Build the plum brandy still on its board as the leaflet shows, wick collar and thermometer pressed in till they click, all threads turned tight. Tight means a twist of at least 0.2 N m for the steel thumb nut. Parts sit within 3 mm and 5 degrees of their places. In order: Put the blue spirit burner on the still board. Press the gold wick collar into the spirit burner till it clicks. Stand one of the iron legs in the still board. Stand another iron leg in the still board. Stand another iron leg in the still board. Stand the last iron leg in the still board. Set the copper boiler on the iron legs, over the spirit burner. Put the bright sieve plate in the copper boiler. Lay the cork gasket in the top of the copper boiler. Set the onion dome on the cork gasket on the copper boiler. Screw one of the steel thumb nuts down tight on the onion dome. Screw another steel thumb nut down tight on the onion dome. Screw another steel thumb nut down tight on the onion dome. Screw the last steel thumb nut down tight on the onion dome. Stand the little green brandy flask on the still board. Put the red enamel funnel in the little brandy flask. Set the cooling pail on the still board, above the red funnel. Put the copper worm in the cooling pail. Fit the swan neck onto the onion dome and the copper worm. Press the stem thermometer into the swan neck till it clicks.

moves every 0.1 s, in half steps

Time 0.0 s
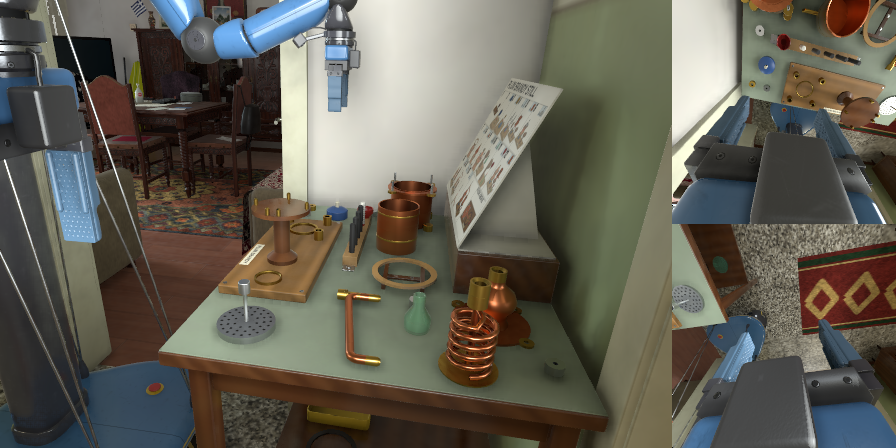C521 R445538321500600500485500401094e393494379 L501529509500600500485500401094e425494518

hold
B502500500
B506500499
B511500498
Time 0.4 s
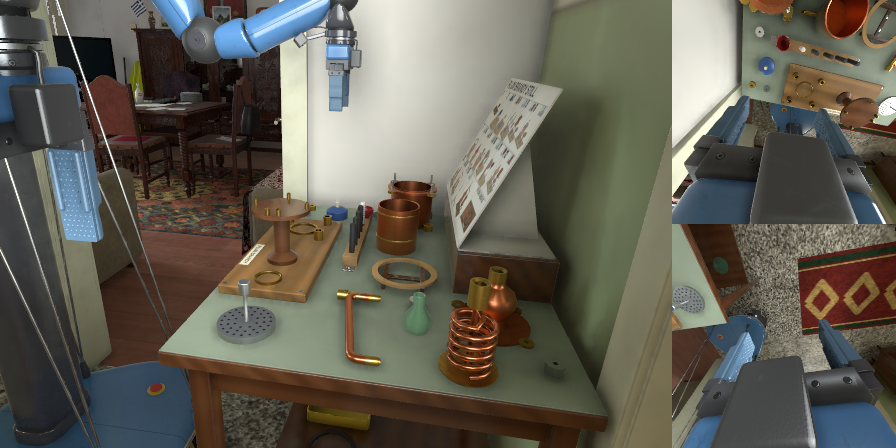C521 R446538321500600500485500401094e394494379 L502529509500600500485500401094e426494517

B517500497
B522499497
B526499496
B529499496
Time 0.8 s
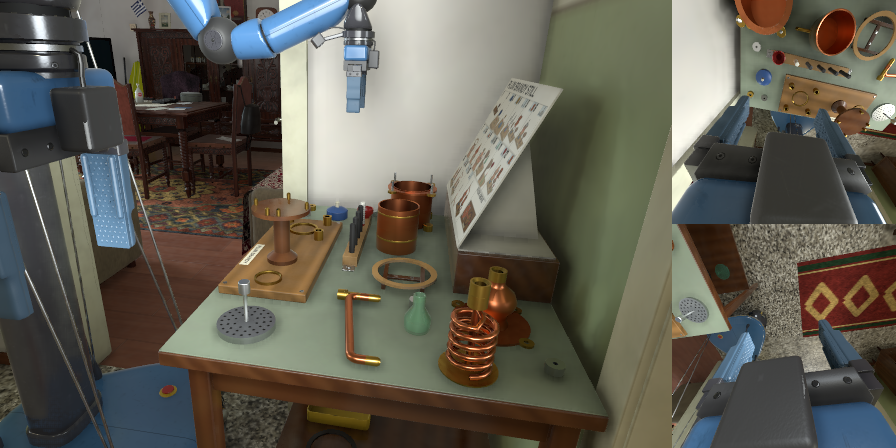C521 R455538318500600500484500401094e402494377 L513529505500600500484500401094e435494515

B531499496
B531499495
B531500495
B530500495
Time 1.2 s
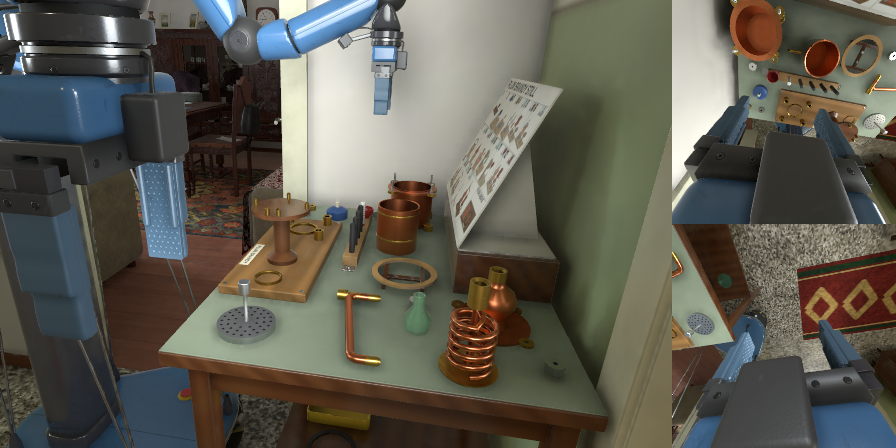C521 R467538314500600500482500402094e414494374 L527529500500600500483500402094e450494511

B527499496
B524499497
B520500497
R496498500 B515500497
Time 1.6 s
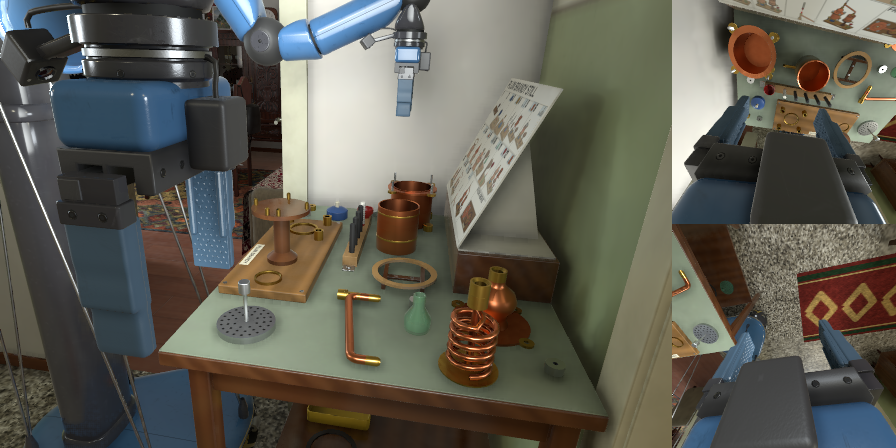C521 R475538311500600500481500402094e424494371 L538530496500600500481500402094e461494508

B509500498
B504500500
hold
hold
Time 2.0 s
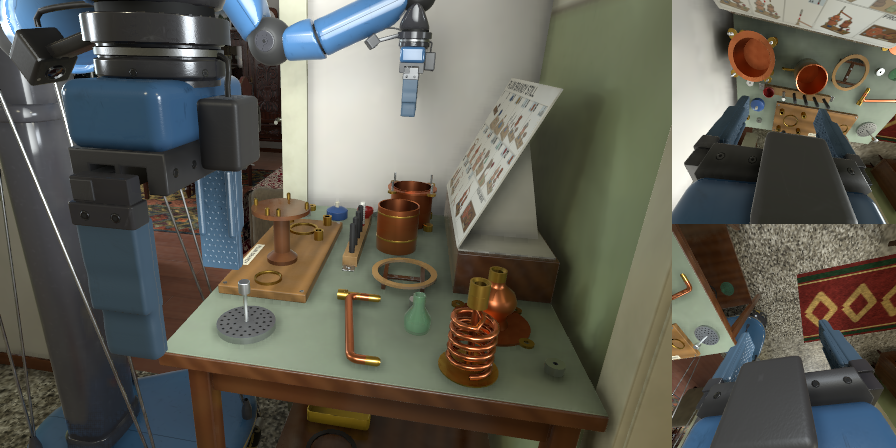C521 R476538311500600500481500402094e426494371 L539529496500600500481500402094e463494508

hold
hold
hold
L487514511
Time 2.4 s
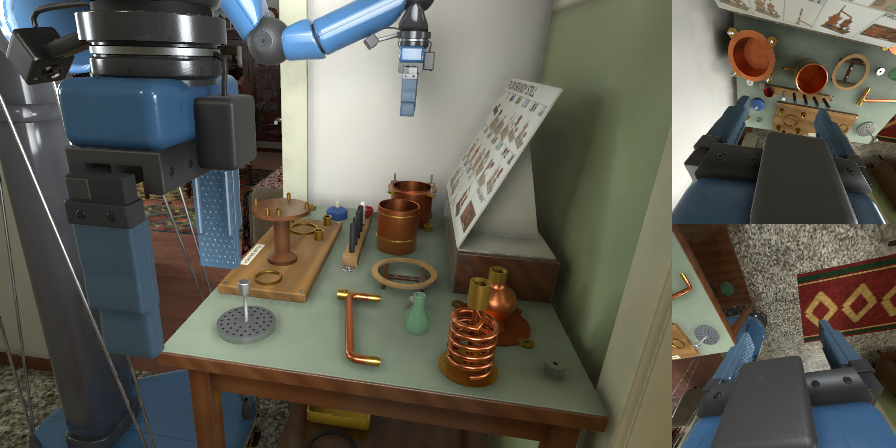C521 R476538311500600500481500402094e426494371 L539530496500600500481500402094e463494508

L470526523500500500478
L453540535
L440552544
L434560549
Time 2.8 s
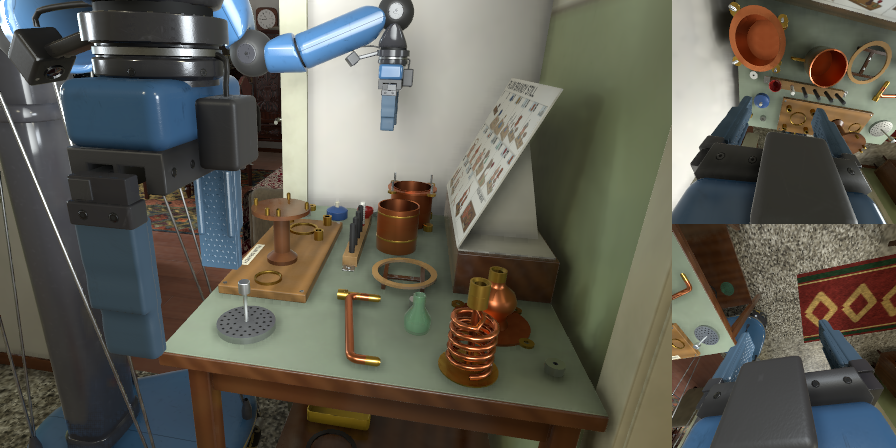C521 R476538311500600500481500402094e426494371 L528540504500600500481500402080e453501511

L438564548
L440566546
L442568544
L444572544
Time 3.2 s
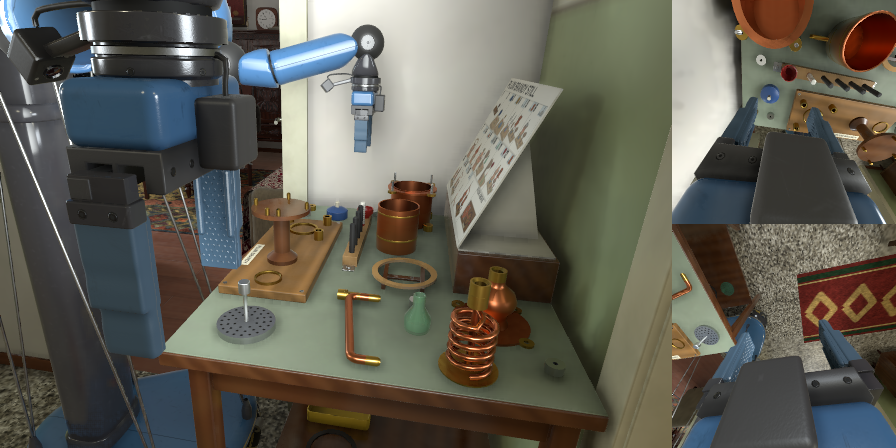C521 R476538311500600500481500402094e426494371 L515555514500600500481500402072e437506515

L448574541
L449578537
L455582532
L466580525
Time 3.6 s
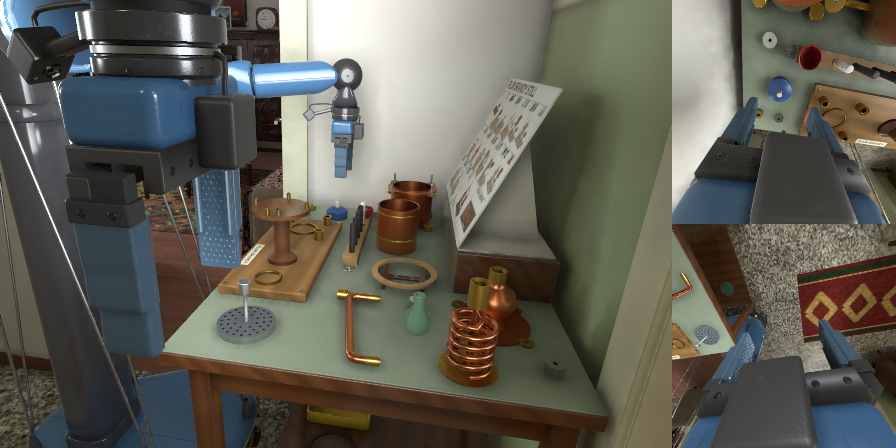C521 R476538311500600500481500402094e426494371 L504572522500600500481500402072e426509516

L478572518
L489556509
L494538503
L498518500
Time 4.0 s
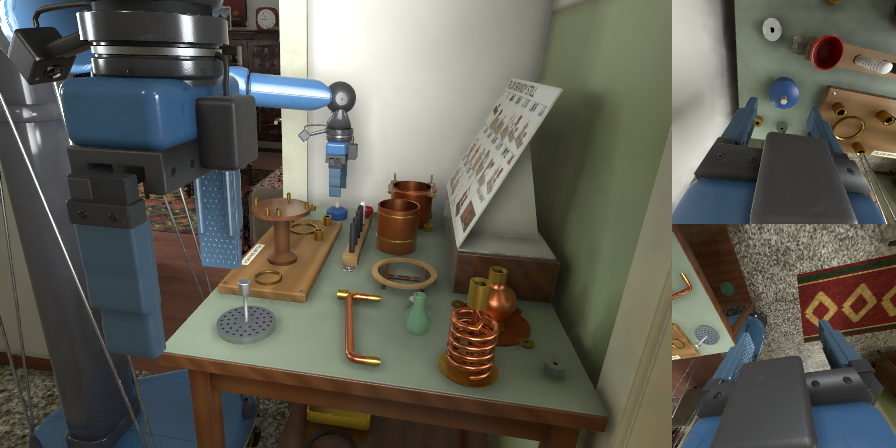C521 R476538311500600500481500402094e426494371 L502583524500600500481500402072e424509516

hold
hold
hold
hold
L500522500
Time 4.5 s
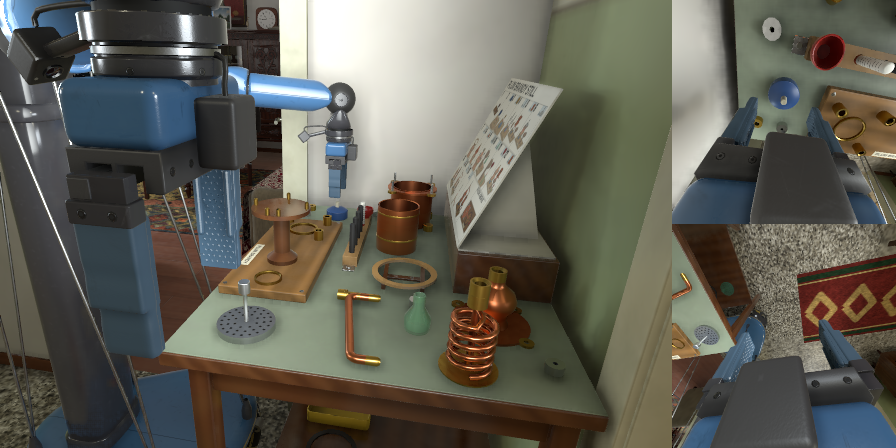C521 R476538311500600500481500402094e426494371 L502583524500600500481500402072e424509516

L500542502
L500548502
L500546500
L500540500
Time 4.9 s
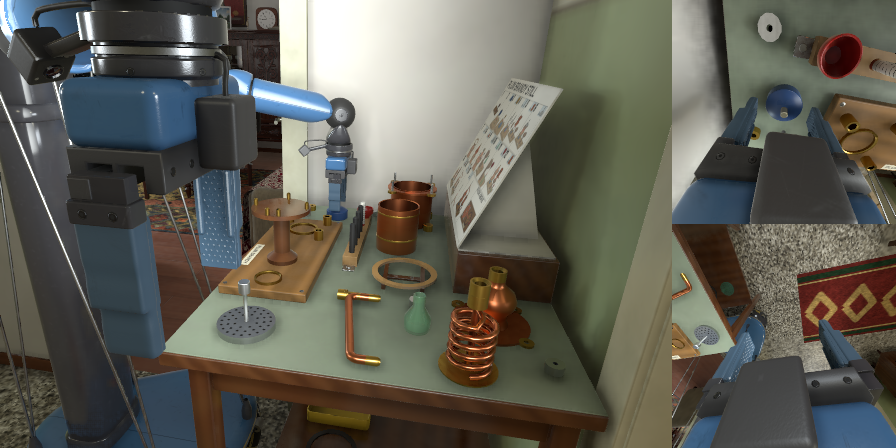C521 R476538311500600500481500402094e426494371 L502594524500600500481500402072e427508517

L500532500
L500518500
L498506500
hold
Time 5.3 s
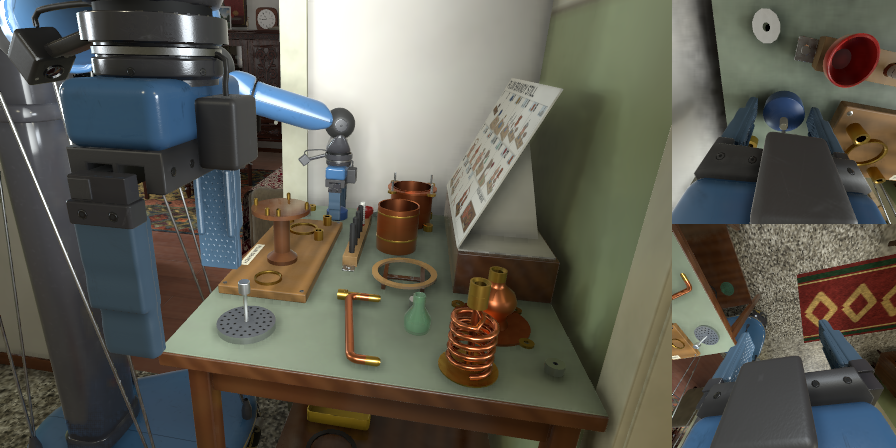C521 R476538311500600500481500402094e426494371 L502598524500600500481500402072e429508517

L498500500500500500495
hold
hold
hold
hold
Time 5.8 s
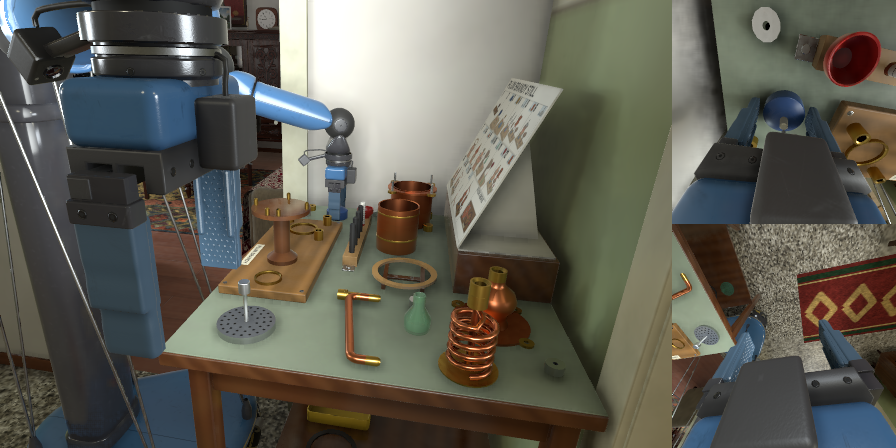C521 R476538311500600500481500402094e426494371 L502598524500600500481500402067e429508517

L500498500500500500495
hold
L500500500500500500495
hold
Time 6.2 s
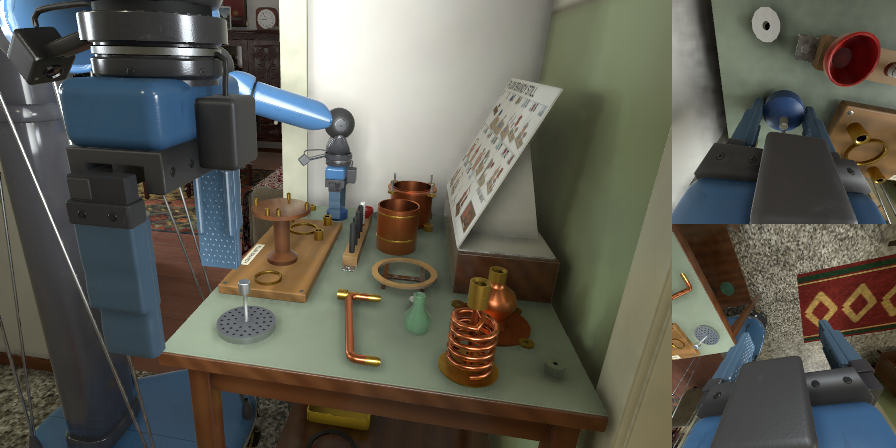C521 R476538311500600500481500402094e426494371 L502598524500600500481500402057e429508517

L500500500500500500495
hold
L500500500500500500495
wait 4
L500476498
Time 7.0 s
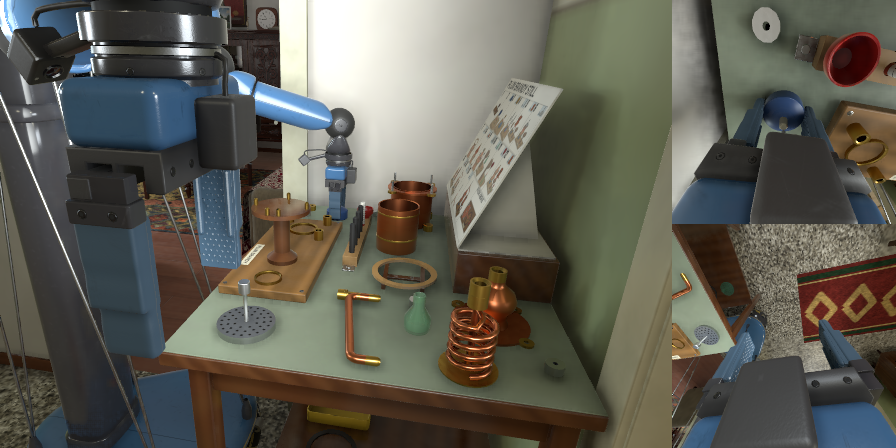C521 R476538311500600500481500402094e426494371 L502598524500600500481500402054e429508517

L497450494
L486428477
L474422456
L462438435
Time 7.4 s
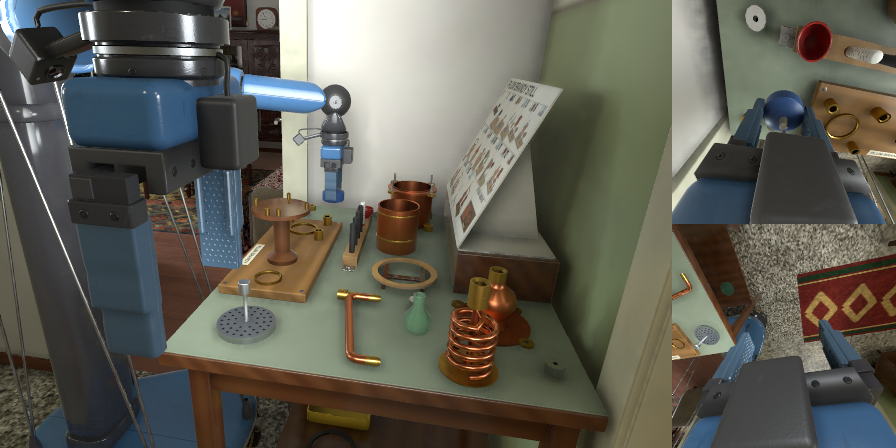C521 R476538311500600500481500402094e426494371 L498583517500600500481500402054e421509515

L452462418
L447486409
L447504407
L454520416
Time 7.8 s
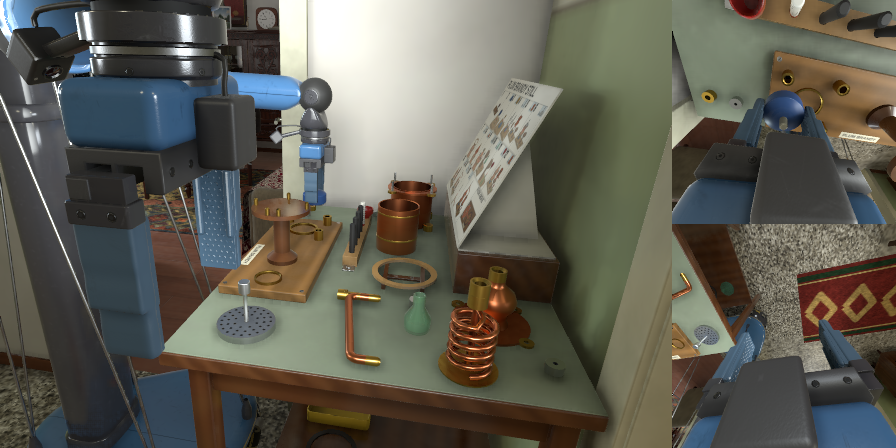C521 R476538311500600500481500402094e426494371 L487581498500600501481501402054e411509516

L461532429
L473536454
L486534479
L495520492
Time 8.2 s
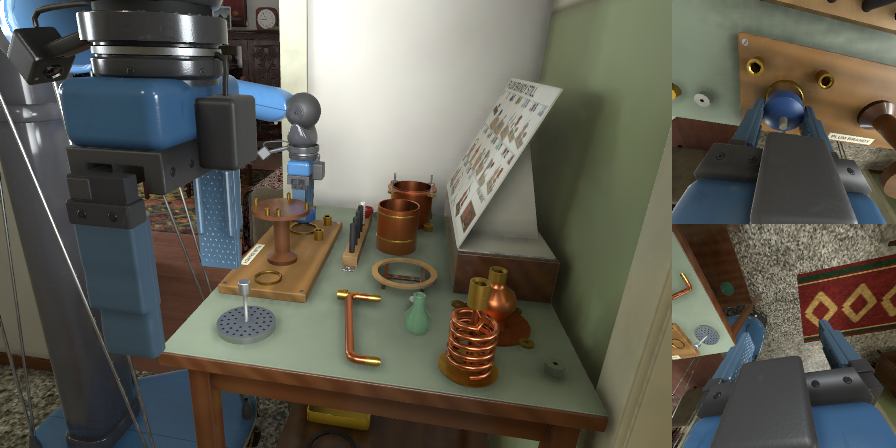C521 R476538311500600500481500402094e426494371 L482588490500600500481500402054e410509517

hold
L500500500
hold
L500502500
L500512500
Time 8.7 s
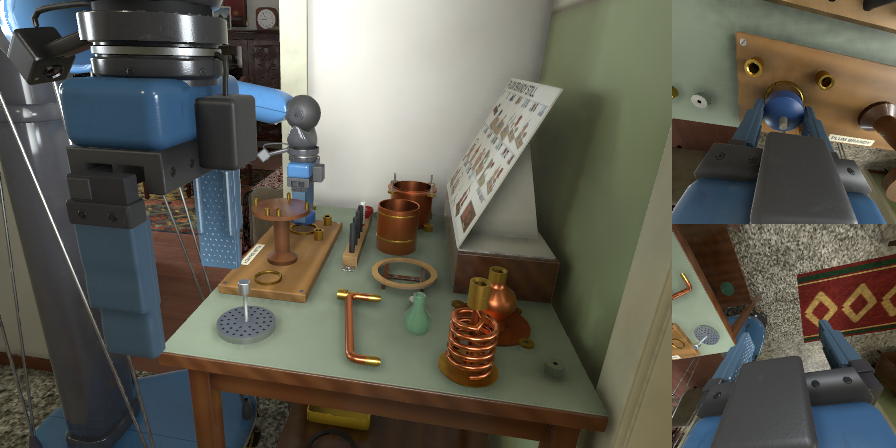C521 R476538311500600500481500402094e426494371 L482589489500600500481500402054e410509517

L500524500
L500526500
L500520500
L500512500
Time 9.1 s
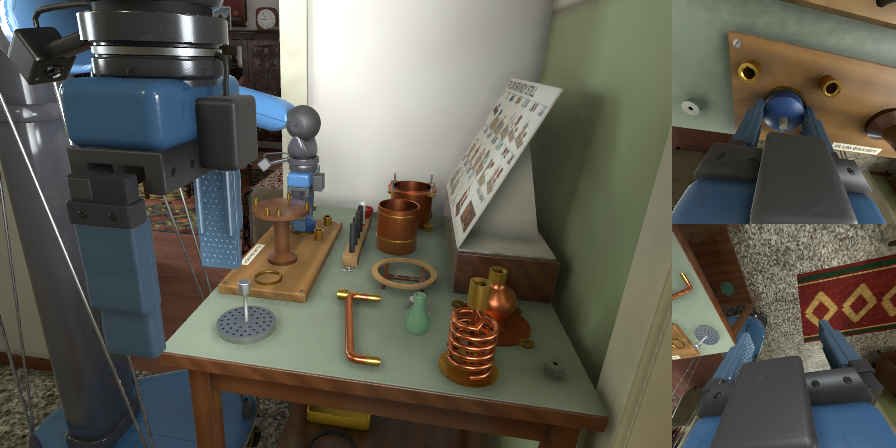C521 R476538311500600500481500402094e426494371 L482594489500600500481500402054e411509516

hold
hold
hold
L498502500500500500512
hold
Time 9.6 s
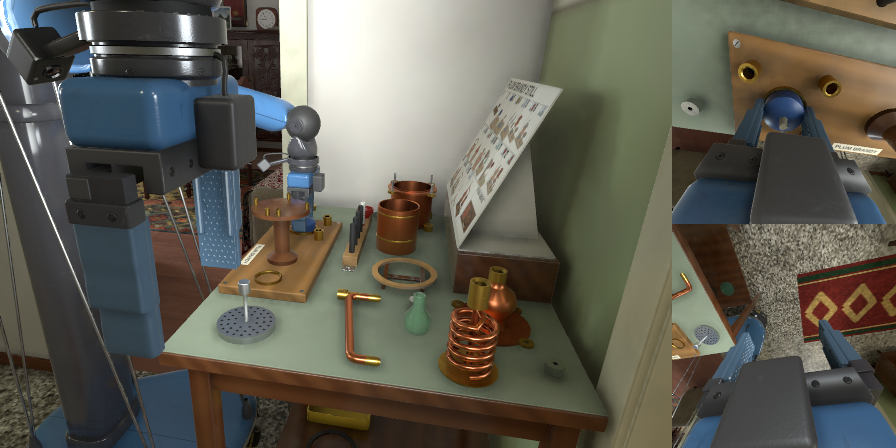C521 R476538311500600500481500402094e426494371 L482594489500600500481500402054e411509516

hold
hold
hold
hold
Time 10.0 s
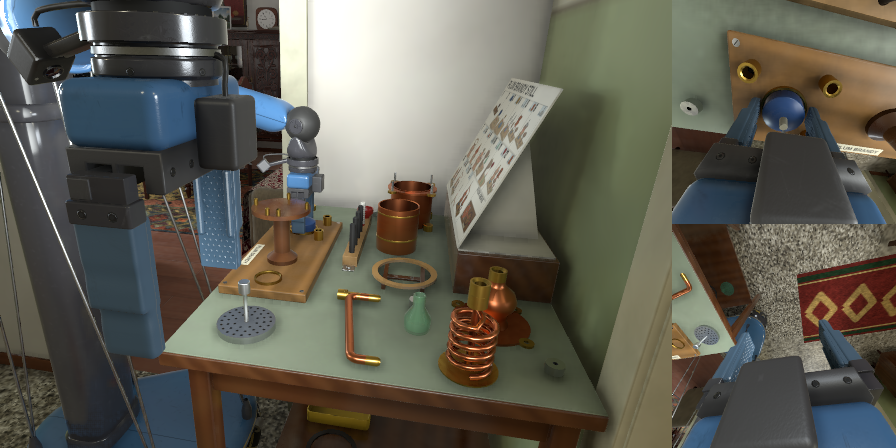C521 R476538311500600500481500402094e426494371 L482594489500600500481500402066e411509516

L500496500
L500478500
L500458502
L501444512
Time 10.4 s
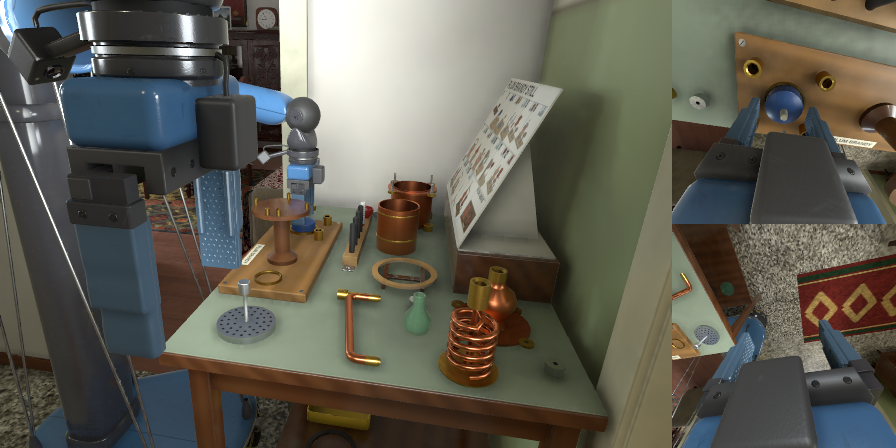C521 R476538311500600500481500402094e426494371 L482588490500600500481500402066e410509517

L501442528500500500495
L502460562
L505480594
L504494608
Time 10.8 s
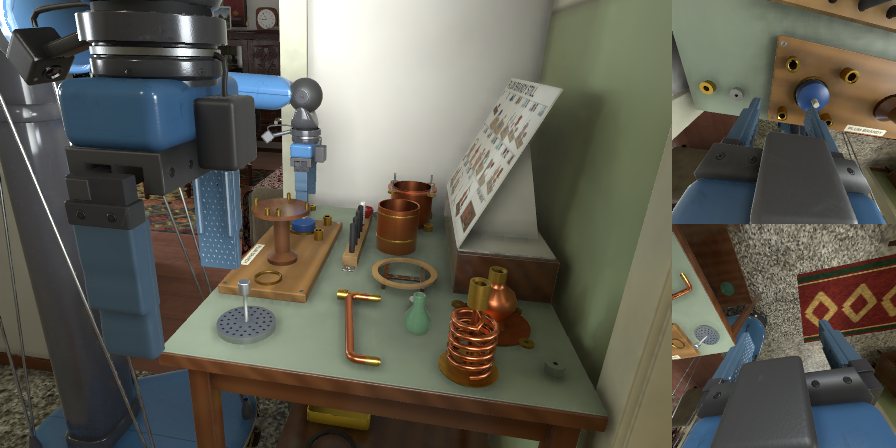C521 R476538311500600500481500402094e426494371 L483580505500600499481499402061e405509517

L505500612500500500495
L505502612502500500495
L507506610502500500495
L505518598502500500495
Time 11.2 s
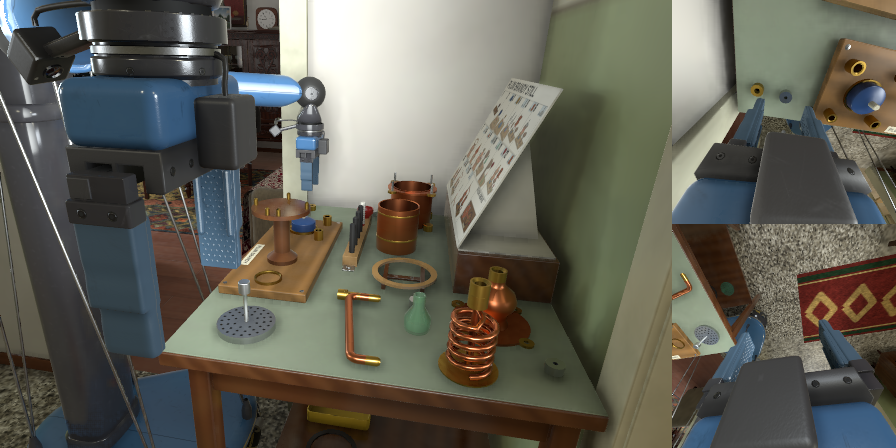C521 R476538311500600500481500402094e426494371 L484581529500600499481499402051e406509514

L504532584502500500495
L503538554502500500495
L501534526502500502495
L499522508502500500495
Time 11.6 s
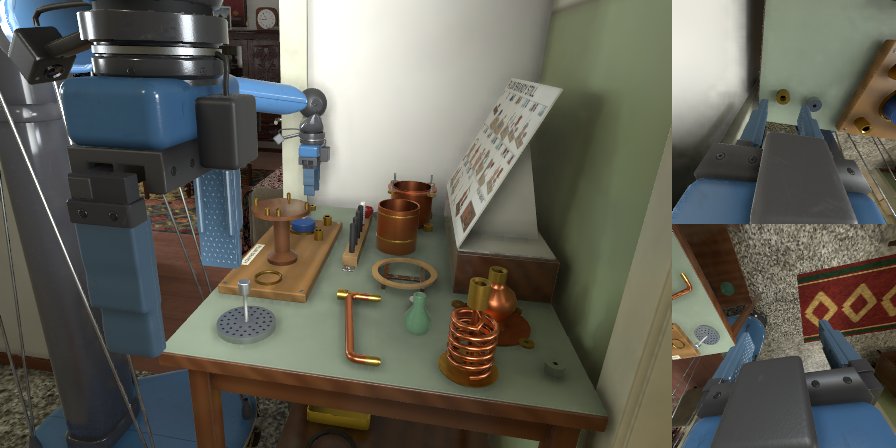C521 R476538311500600500481500402094e426494371 L485588539500600499481499402041e411509514

L500506502502500500496
hold
hold
L500514500
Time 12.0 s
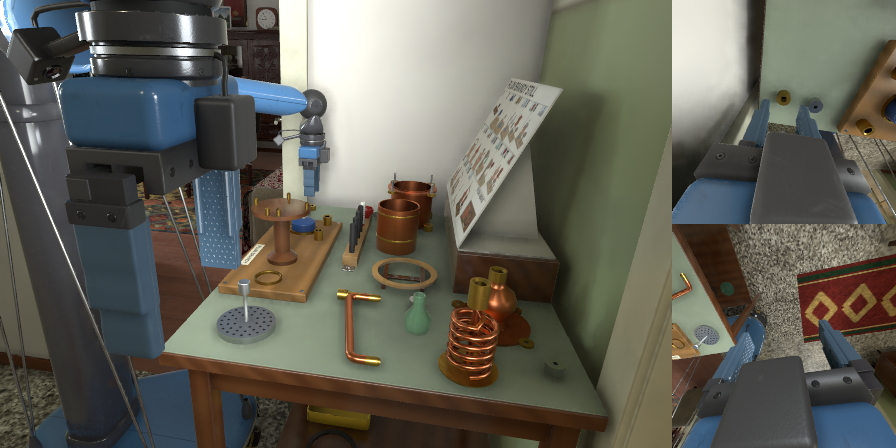C521 R476538311500600500481500402094e426494371 L485589539500600500481500402040e411509514

L500530500
L502538500500500498500
L500540500
L500534500
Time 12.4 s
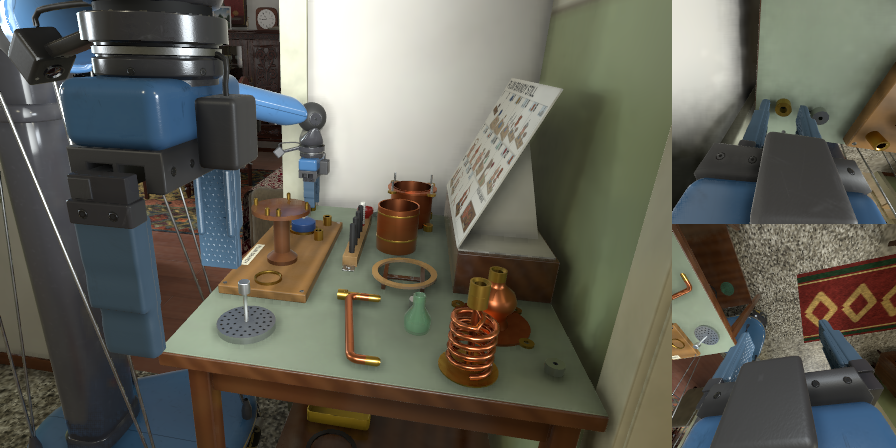C521 R476538311500600500481500402094e426494371 L485598539500600500481500402040e413509515

L500524500
hold
hold
hold
L498500500500500500460
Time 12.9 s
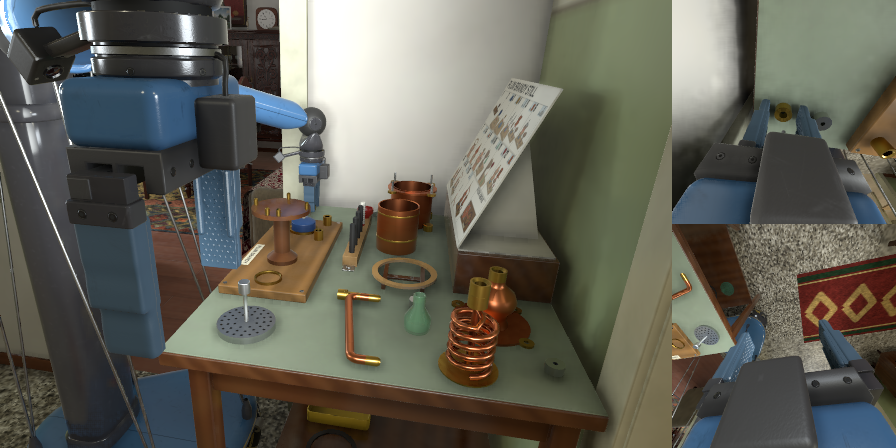C521 R476538311500600500481500402094e426494371 L485600539501600500481500402040e415509515

hold
L500500500
hold
hold
hold
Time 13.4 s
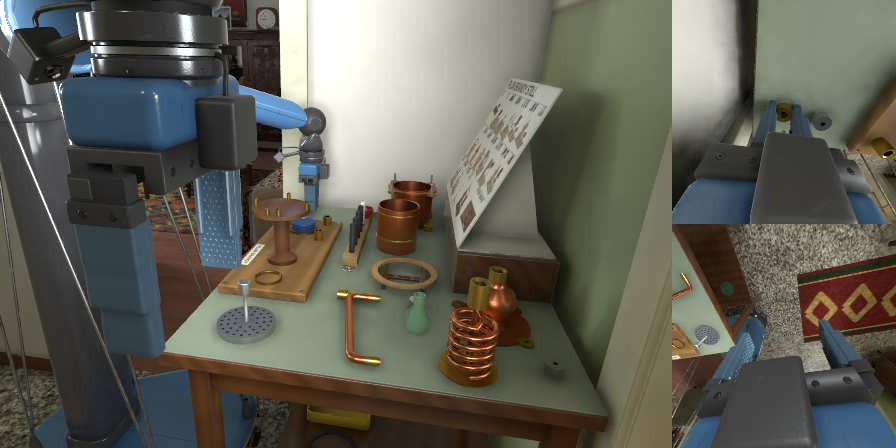C521 R476538311500600500481500402094e426494371 L485600539501600500481500402023e415509515

hold
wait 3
L502478500502500496500
L504454498503500490500
L504432483506500479500
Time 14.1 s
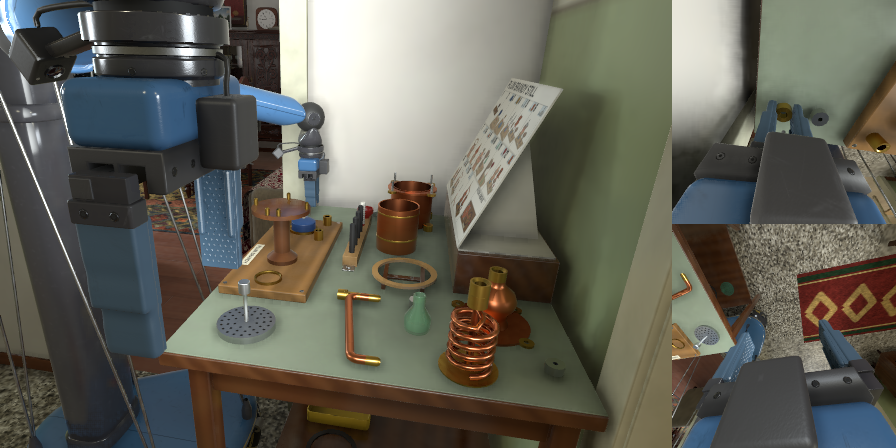C521 R476538311500600500481500402094e426494371 L485595539504600501481502402022e411509514

L503418466507500471500
L502424441503502472500
L502442417498502478500
L501464401493500487500
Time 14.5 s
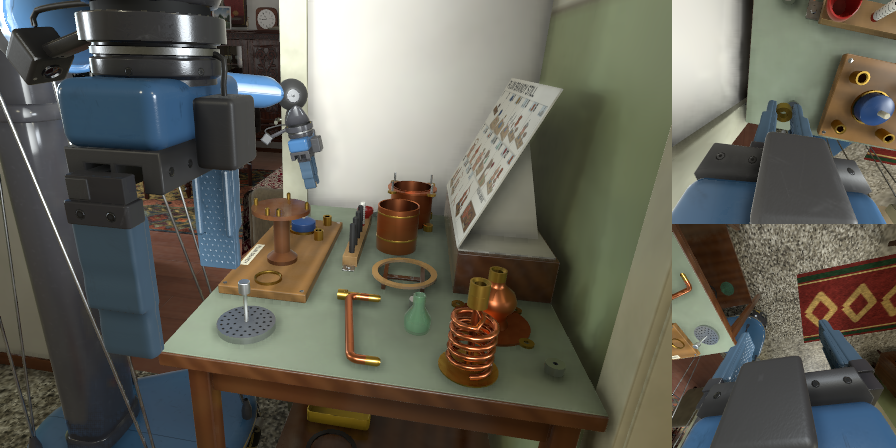C521 R476538311500600500481500402094e426494371 L486579526523597504482508402022e395507512

L498484396490502497500
L494498394489502511500
L490504394492500521500
L491508402497500526500
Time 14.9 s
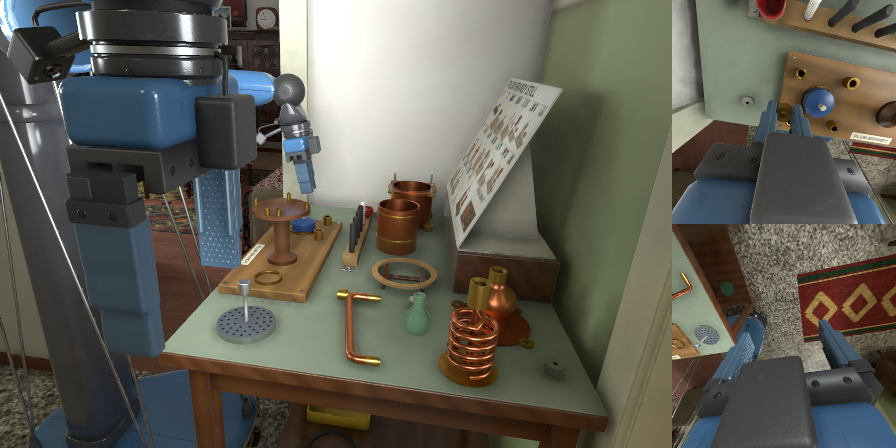C521 R476538311500600500481500402094e426494371 L484577504518598498481501402022e396508518

L490512417501502528500
L490516441502500522500
L495516464504500516500
L496510484
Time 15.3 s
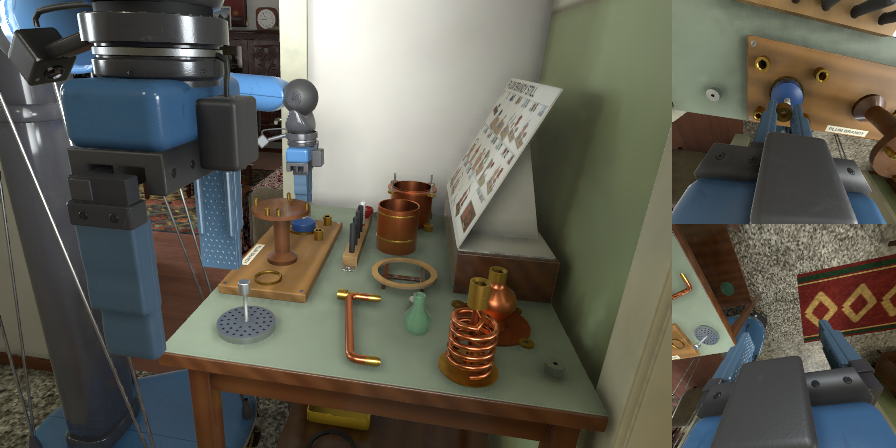C521 R476538311500600500481500402094e426494371 L482581490501600500481500402022e407509518

hold
hold
hold
L502514500500500502500
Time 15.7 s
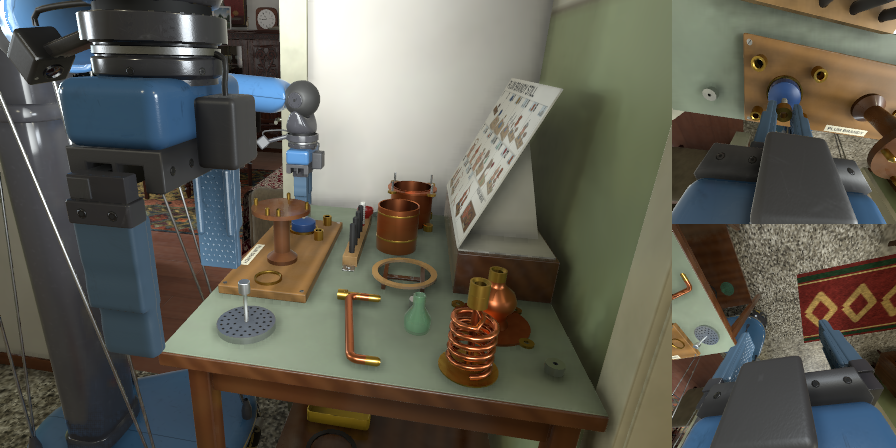C521 R476538311500600500481500402094e426494371 L482581490501600500481500402022e408509517

L502528498
L502530498
L500524500
L500514502
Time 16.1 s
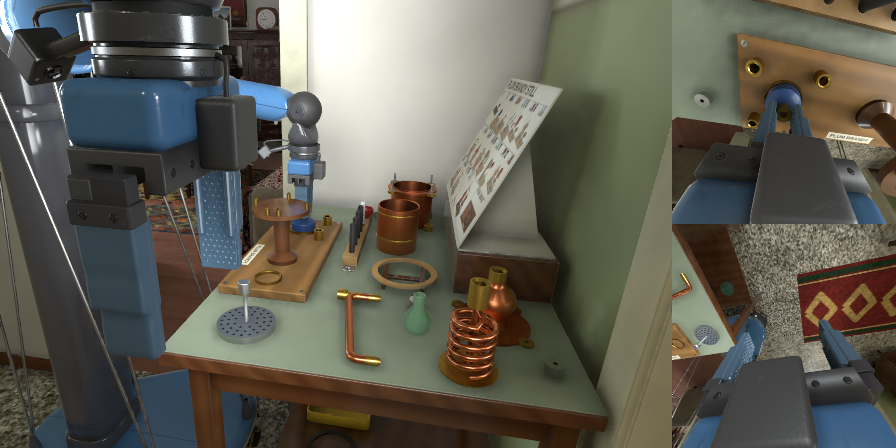C521 R476538311500600500481500402094e426494371 L483587489499600500481500402022e410509517

hold
hold
hold
L500508500
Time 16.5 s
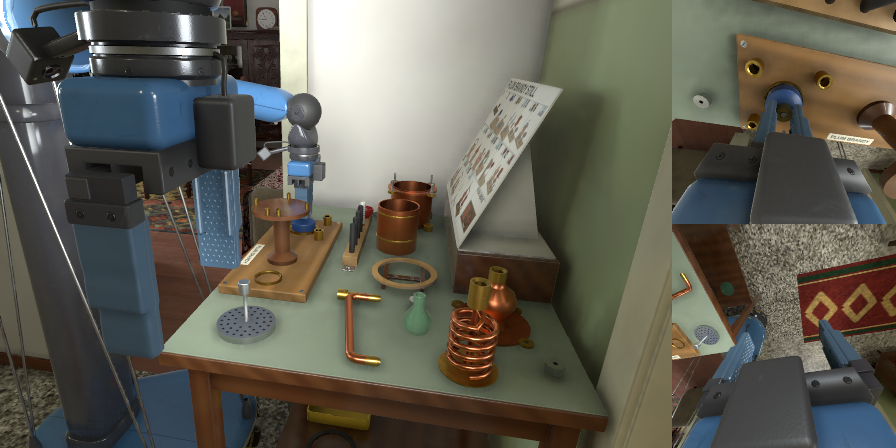C521 R476538311500600500481500402094e426494371 L483587489500600500481500402022e410509517

L500516500
L498522500
L498524500
L498524502
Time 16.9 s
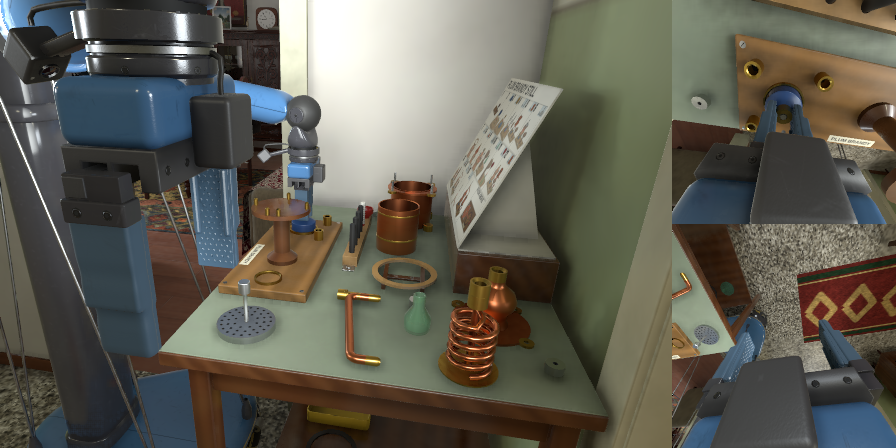C521 R476538311500600500481500402094e426494371 L483588489500600500481500402023e411509516

L498524502
L498526502
hold
hold
hold
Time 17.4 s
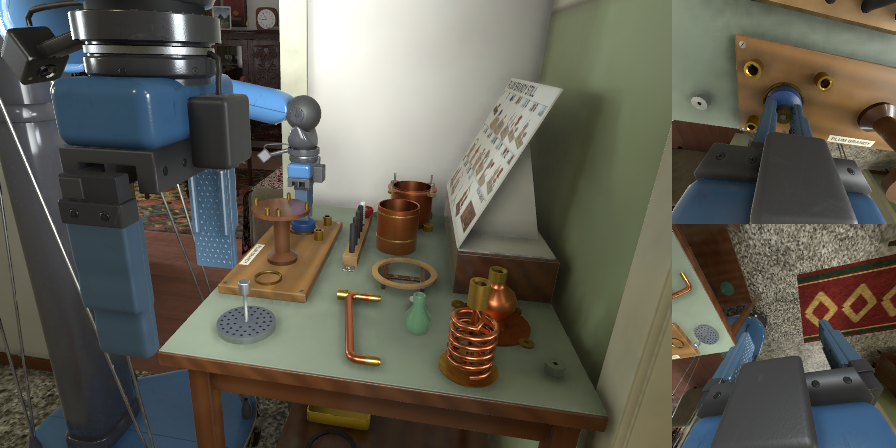C521 R475538311500600500481500402094e426494371 L483588489500600500481500402022e411509516

L498516502
L498506502
L498498502
L498492500
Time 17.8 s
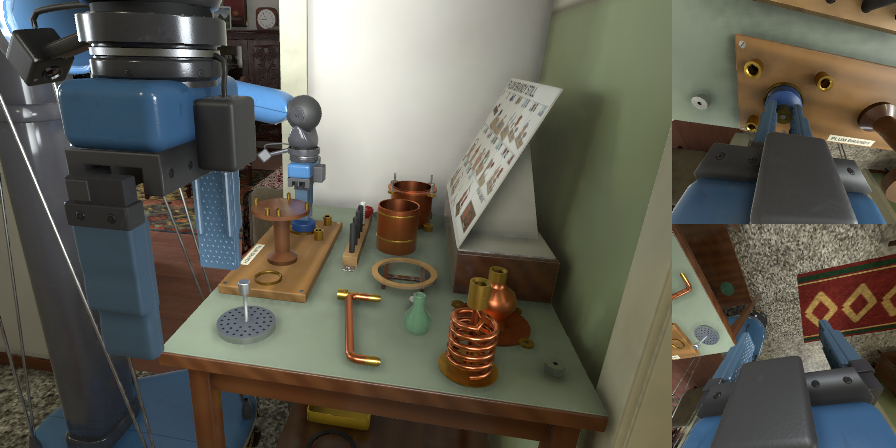C521 R476538311500600500481500402094e426495371 L483588489500600500481500402022e410510517

hold
hold
hold
L500498500
